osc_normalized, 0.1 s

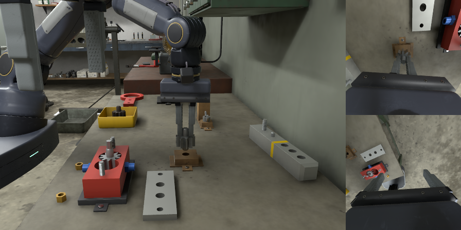R 531 -251 273, 0 0 -100, 0 -100 0, 110. L 582 106 83, 0 0 -100, -99 -15 0, 15. Camera 722 -527 313, -25 93 -28, 97 26 -1

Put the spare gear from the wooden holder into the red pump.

[0.000, 0.000, 0.000, 0.000, 0.000, 0.000, -1.00, -0.057, -0.069, 0.105, 0.000, -0.002, 0.036, 1.00]
